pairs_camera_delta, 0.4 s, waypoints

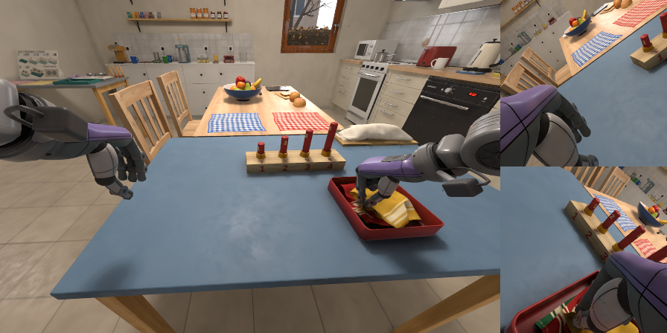R 265 78 400, 6 79 61, -54 -48 69, 0, tips 14 37 125, 17 50 125, 6 45 63, -10 43 56. L -205 29 299, -1 77 64, 6 64 -77, 25, tips 15 -27 124, 21 -67 125, 4 -67 125, -12 -67 122. Base. Camera 338, 0 -82 -57

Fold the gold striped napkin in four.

R: position x=+5 y=+5 z=-6 thumb thumb_x=+3 thumb_y=+18 thumb_z=-6 index index_x=+3 index_y=-16 index_z=-6 middle middle_x=+0 middle_y=+0 middle_z=+1 ring ring_x=+0 ring_y=-1 ring_z=+0 | L: position x=+0 y=+0 z=+0 grip=+1 thumb thumb_x=+0 thumb_y=+0 thumb_z=+1 index index_x=+0 index_y=-1 index_z=+0 middle middle_x=+0 middle_y=+0 middle_z=+0 ring ring_x=+0 ring_y=+0 ring_z=+0 | base forward=+0 left=+0 turn_left=+0.0
